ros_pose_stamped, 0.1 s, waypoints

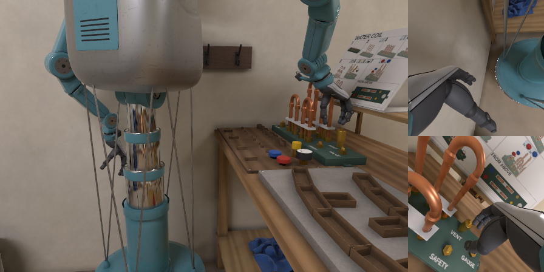R 337 -569 886, 1 0 -100, 62 -78 1, 42, tips 14 19 124, 21 75 125, 4 75 125. L 71 255 622, -52 0 -85, -85 0 52, 96, tips 15 12 123, 21 -106 124, 4 -106 125. Base. Camera -720 -690 1078, 83 50 -25, 52 -85 0
right_pose: {position: {x: 0.3366, y: -0.5685, z: 0.8863}, orientation: {x: 0.944, y: 0.331, z: 0.003, w: 0.003}}
right_gripper: {position: 0.0418}
right_thumb: {thumb_x: 0.0139, thumb_y: 0.0186, thumb_z: 0.1236}
right_index: {index_x: 0.0214, index_y: 0.0753, index_z: 0.1252}
right_middle: {middle_x: 0.0039, middle_y: 0.0753, middle_z: 0.1248}
left_pose: {position: {x: 0.0706, y: 0.2548, z: 0.6221}, orientation: {x: 0.681, y: -0.681, z: -0.192, w: 0.191}}
left_gripper: {position: 0.0960}
left_thumb: {thumb_x: 0.0151, thumb_y: 0.0120, thumb_z: 0.1231}
left_index: {index_x: 0.0212, index_y: -0.1057, index_z: 0.1242}
left_middle: {middle_x: 0.0041, middle_y: -0.1062, middle_z: 0.1253}
base: {forward: 0.0000, left: 0.0000, turn_left: 0.000}

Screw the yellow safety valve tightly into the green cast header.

right_pose: {position: {x: 0.2694, y: -0.5158, z: 0.8563}, orientation: {x: 0.897, y: 0.442, z: 0.002, w: -0.001}}
right_gripper: {position: 0.0422}
right_thumb: {thumb_x: 0.0144, thumb_y: 0.0180, thumb_z: 0.1247}
right_index: {index_x: 0.0213, index_y: 0.0751, index_z: 0.1252}
right_middle: {middle_x: 0.0040, middle_y: 0.0756, middle_z: 0.1256}
left_pose: {position: {x: 0.0697, y: 0.2549, z: 0.6231}, orientation: {x: 0.681, y: -0.681, z: -0.191, w: 0.190}}
base: {forward: -0.0001, left: 0.0000, turn_left: 0.000}
